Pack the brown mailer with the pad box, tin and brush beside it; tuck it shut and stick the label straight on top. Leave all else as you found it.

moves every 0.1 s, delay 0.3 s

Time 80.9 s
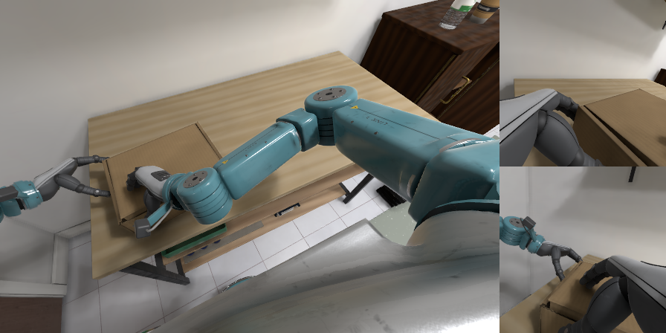C556 R441604298443580482448482584074t515503624i522590625m505593625e542567326 L407615321580558517521499402085t515503624i521404626m504403625e384576220

hold
Rm499497500
R502499501t500503500i499496500m499495500 L498499501500501501500t500498500i500501500m500503500
R509488505500500499500t500509500i499491500m499491500 L486490504501504504500t500492500i500499500m500508500
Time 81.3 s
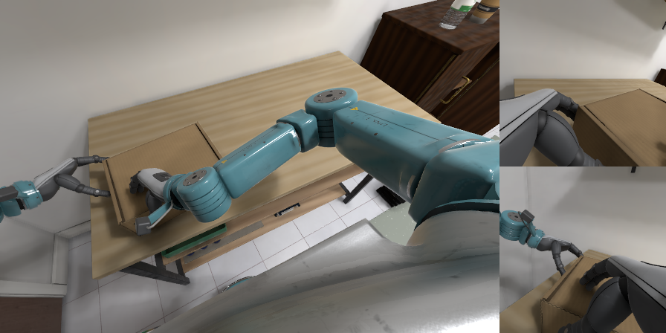C556 R441606298445581480448485584072t515503624i522590625m505590625e543568326 L407615321580558517521499402085t515503624i521404626m504403625e384576220

R518477512501501499500t500513500i499487500m499488500e516482511 L472481508501508508500t500489500m500512500
R528478520502501499500t500512500i500488500m500488500e529478512 L468474506501513513500t500489500m500512500
R536485524502501499500t500511500i500488500m500488500e541481510 L471473500502516517500t500489500m500512500
R541491526502500499500t500510500i500495500m500495500e550484506 L474471495502517519500t500490500m500512500
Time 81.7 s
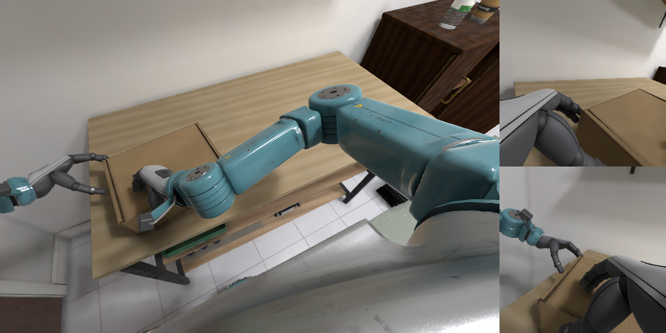C556 R443604299445581480448486584065t516506624i521586625m504585625e544566327 L405614322579560515519500402081t515501625i521404626m504406625e384575222

R543496527502500499500i500495500m500495500e554485502 L476471493502518519500t500490500m500512500
R543499528t500503500e555486496 L477471492502519519500t500491500m500505500
R543501528502501499500t500499500i500499500m500499500e555486492 L481474491502518518500t500491500m500505500
R544504527502501499500t500504499i500496499m500497499e553487487 L488483494502511512500t500500499i500504500m500501499
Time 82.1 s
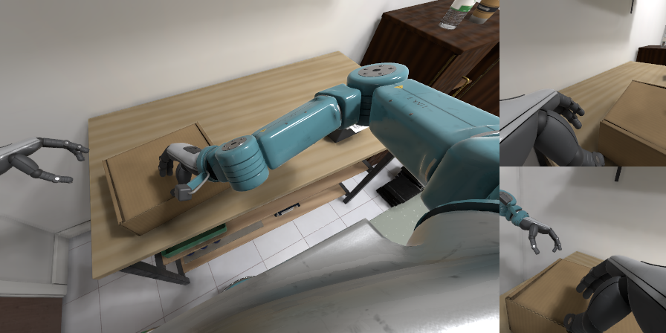C556 R460597310446583483448484584036t516521624i521572625m504572626e560558331 L390602322562578500493505400058t515486625i521403626m504423625e382566231

R544507527503501499500t499501500i500499500m500499500 Lt500501500i500502500m500502500
R543510526504502498500t500504500i500498500m500498500 Lt500498500i500507500m500502500
R543512524505503498500t500499500i500501500m500501500 Lt500498500i500510500
R543516521507503498500i500501500 Lt500497500i500511500
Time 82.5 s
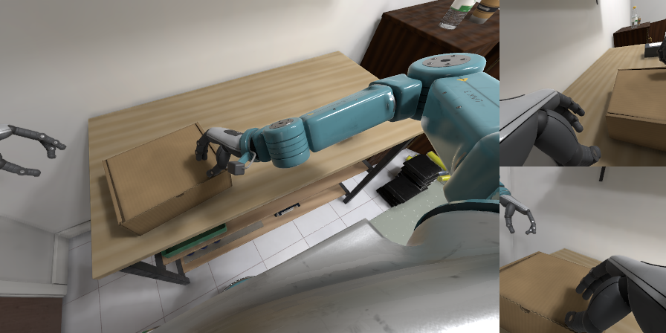C556 R479598321447584486449482584030t516524624i521569625m504569625e584552328 L383593318544590491472504404047t515479624i521405626m504429625e380557235

R540517519507503499500t500499500 Lt500498500i500511500
R525512512504502499500 Li500511500
R509504504 Li500512500
Li500501500
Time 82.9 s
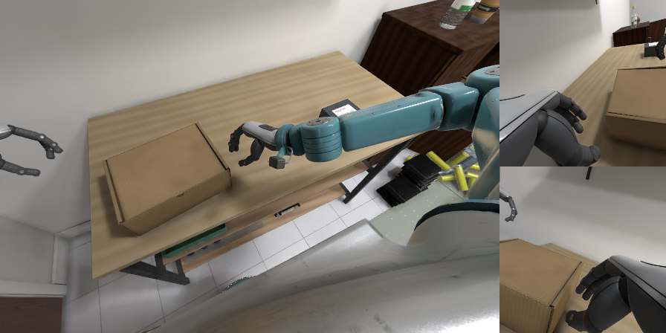C556 R497604331449586496452476584030t515524624i521569625m504569625e602550318 L383593318544589491472504404039t515478624i521415626m505431625e380557235

Lt500492498i500502499m500502499
R500500500 Lt500499500i500504500m499500500 B499499500
Lt500498500i500505500m500501500 B494493500
Lt501494499i500507499m500502500 B485483499
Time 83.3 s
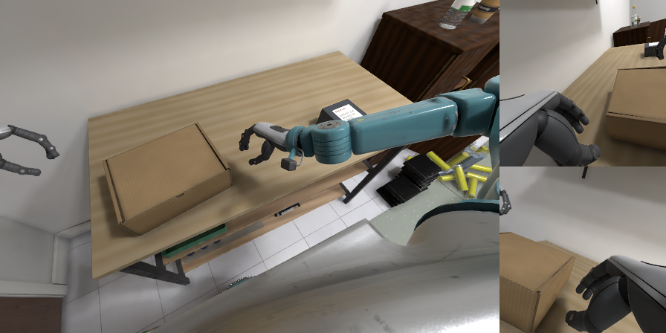C556 R502606333449586498453474584030t515524624i521569625m504569625e608550313 L383593318544589491472504404033t515476624i521425626m505431625e380557235

Lt500502500i500502500m500499500 B476472498
Li500501500 B468464498
B464460498
B465460498
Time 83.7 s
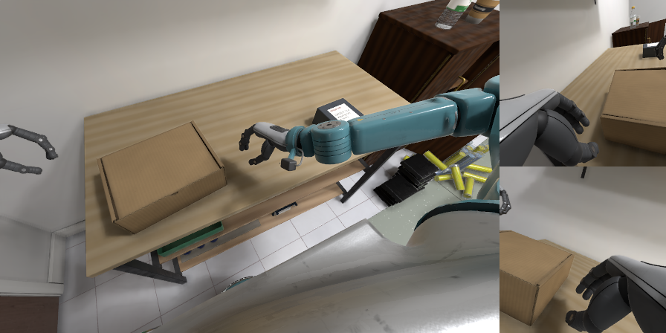C556 R502606333450586498453475584030t515524624i521569625m504569625e606550314 L383594318544589491472504404024t515471624i521431625m504433625e379557236

B469465498
B476473498
B486484499
hold
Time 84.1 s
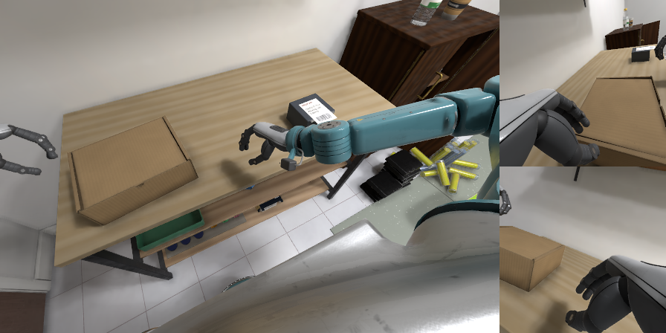C556 R501606334449586498453474584030t515524624i521569625m504569625e605550314 L383593319544589491472504404030t515475624i521430625m504431625e377557236

hold
hold
hold
hold
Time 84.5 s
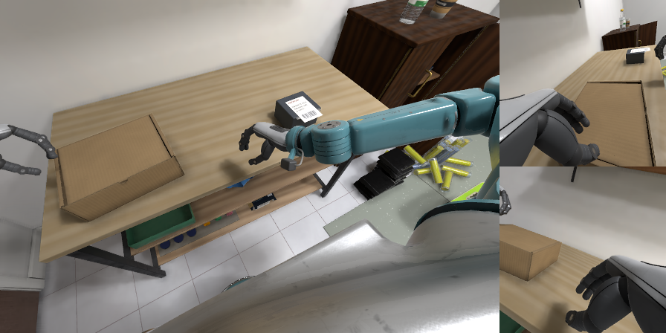C556 R501606334449586498453474584030t515524624i521569625m504569625e607550314 L382593319544590491472504404030t515475624i521430625m504431625e379557235

hold
hold
R518500512506503498500 L498497499501507507500
R537501523512506497500 L497494499502513514500
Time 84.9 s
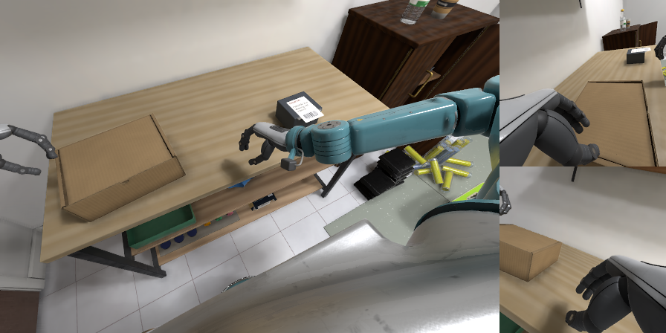C556 R502606333449586498453474584030t515524624i521569625m504569625e607550313 L383593318544589491472504404030t515475624i521430625m504431625e380557235

R545502527514507497500 L497492499502515517500
R545502528514507496500 L497493499502516517500
R544502528514506496500 L495494499502516517500
R544503528514506496500 L496494499502516517500
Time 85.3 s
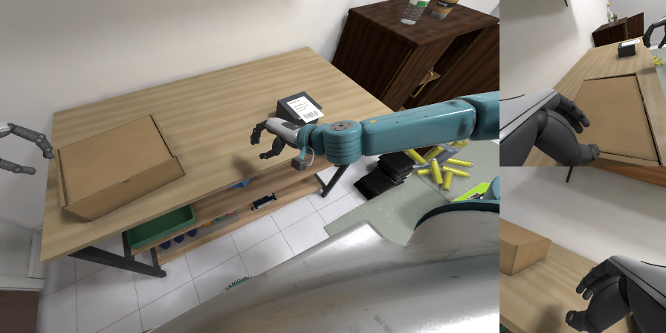C556 R512606340452587510457466584030t515524624i521569625m504569625e612548309 L381592318531594489460502408030t515475624i521430625m504431625e380555237

R544503527513505496500 L496494498502516517500
R545504526512505496500 L496495498502515515500
R545505526510504496500 L497497498501509509500
R545507525509503497500
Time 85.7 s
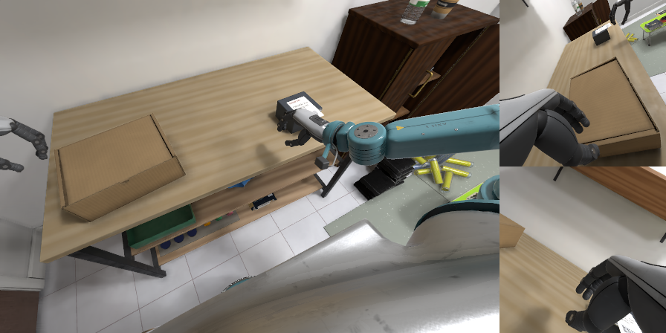C556 R531607353459585532462452579030t515524624i521569625m504569625e620544299 L379590318503599488441492420030t515475624i521430625m504431625e380551239

R545510525509503497500
R543511522507503497500 L500500500500500500500
R527507513504501498500
R509502505
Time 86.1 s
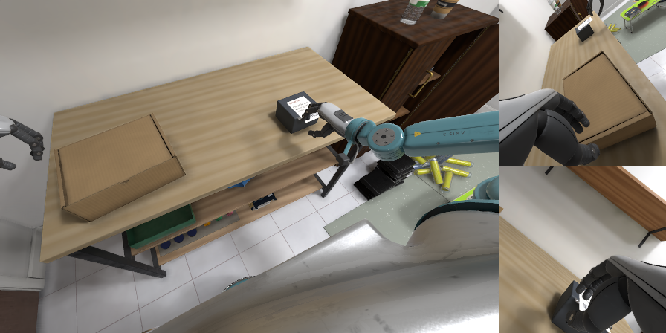C556 R551609364466582546463443573030t515524624i521569625m504569625e624540294 L377588317491599490433486427030t515475624i521430625m504431625e380549239

hold
hold
hold
hold
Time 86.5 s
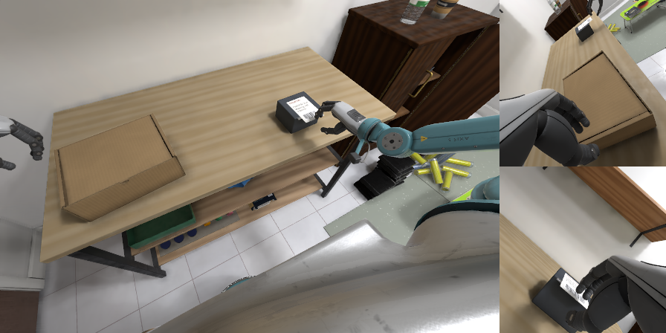C556 R560612369468580551462440571030t515524624i521569625m504569625e625540293 L377588317491599490433486427030t515475624i521430625m504431625e380549239

hold
R499500501
hold
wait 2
R497500506t500504500i500496500m500495500
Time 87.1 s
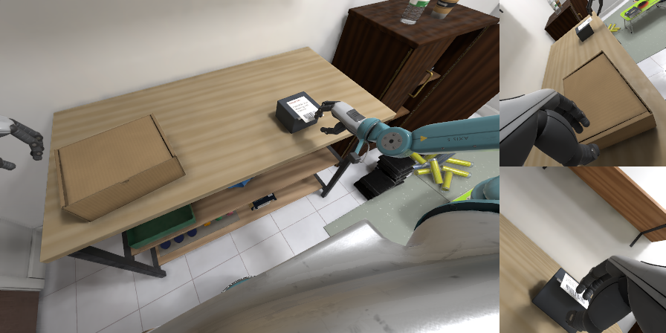C556 R560612369468580551463440571030t515524624i521569625m504569625e624540293 L377588317491599490433486427030t515475624i521430625m504431625e380549239

R495501513501501499500
R493501517t500504500
R493501516t500504500i500496500m500495500
R493500513i500496500m500495500
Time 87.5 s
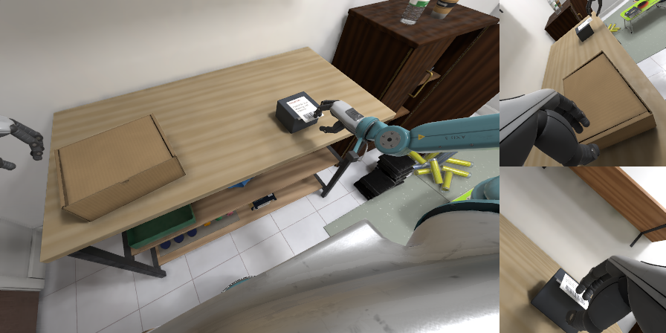C556 R559612371468580551463440571027t515526624i521568625m504567625e624540294 L377588317491599490433486427030t515475624i521430625m504431625e380549239

R495500510t500503500i500496500m500495500
R497500506t500503500i500496500m500495500
R499500503t500504500i500496500m500495500
R499500501i500496500m500495500
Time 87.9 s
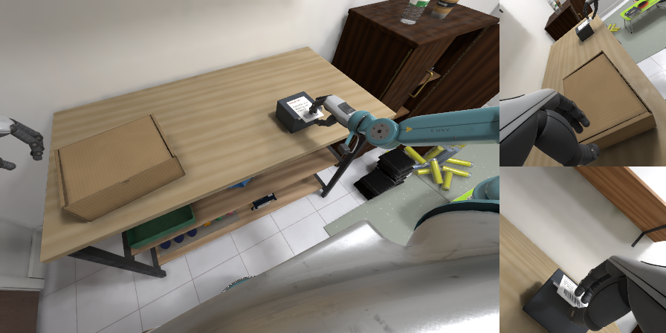C556 R556612377469580552463440570017t516530624i521563625m504561625e622543297 L377588317491599490433486427030t515475624i521430625m504431625e380549239

Rt499504500i500496500m500495500
Rt499505500i500496500m500500499
Rt500501500i500496500m500500499
Ri500495500
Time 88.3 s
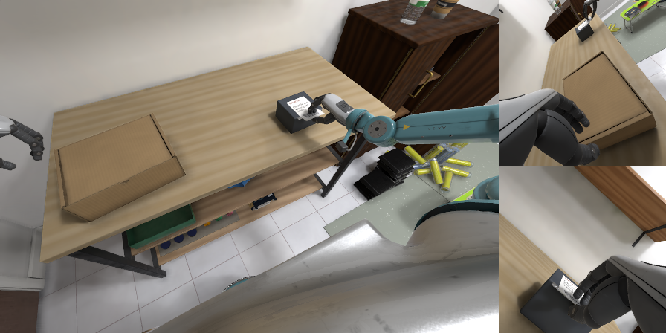C556 R556612379469580552463440570010t516533624i521559625m504557626e621544298 L377588317491599490433486427030t515475624i521430625m504431625e380549239

Rt500502499i500499500
R500501501t501508498i500498499m500498500
Rt501513497i500496498m500497499
Rt501515496i500494497m500496498
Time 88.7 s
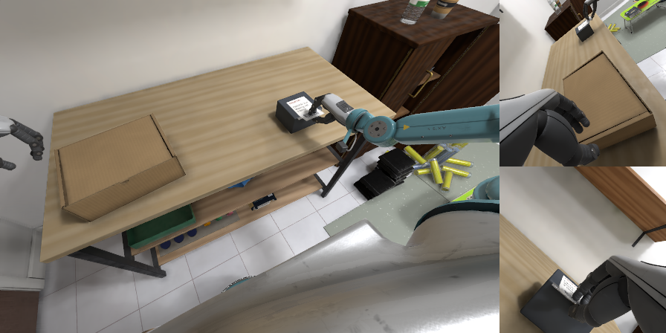C556 R556612379469580552463440570008t515533625i521554626m504557625e621544298 L377588317491599490433486427030t515475624i521430625m504431625e380549239

Rt501509497i500495498
Rt501506498
Ri499493498m501495498
Rt500506498i499493497
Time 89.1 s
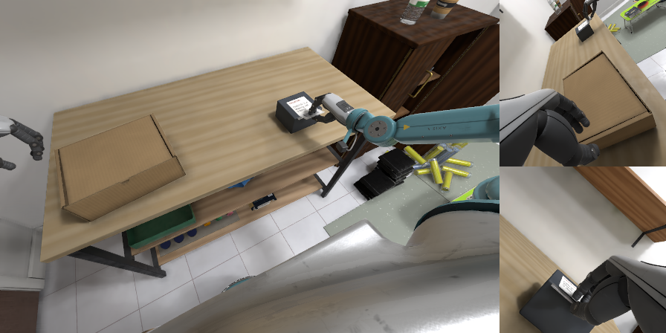C556 R556612379469579552463439570003t515538624i521555625m504557625e621544299 L377588317491599490433486427030t515475624i521430625m504431625e380549239

Rt500507498i499493497
hold
R500502500
R499495502 L501500501
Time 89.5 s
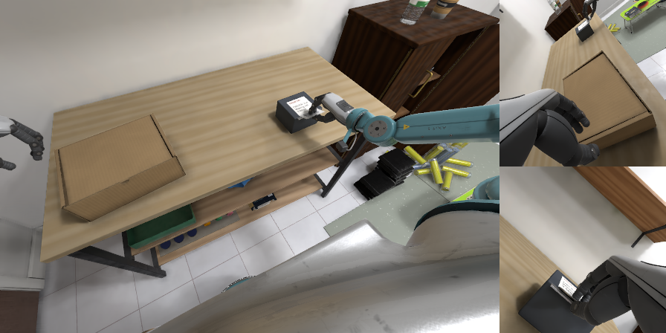C556 R556611379469579553463439570001t515539623i521554625m504556625e621544299 L377588317491599490433486427030t515475624i521430625m504431625e380549239

R497487504
R496480506500500500500i499493498
R496476507501500501500
R496473508t501506498m500498499
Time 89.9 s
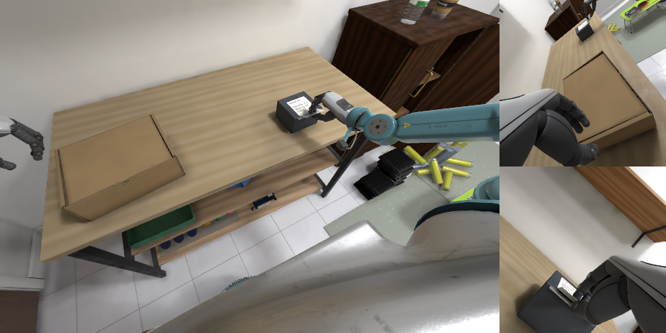C556 R555610379469580552463439570000t515541623i521553624m505554624e621544298 L377588317491599489433486427030t515475624i521430625m504431625e380549239

R496472509502500501500m500497499 L500500501
R496472508
R494472508502500501500
R490475505
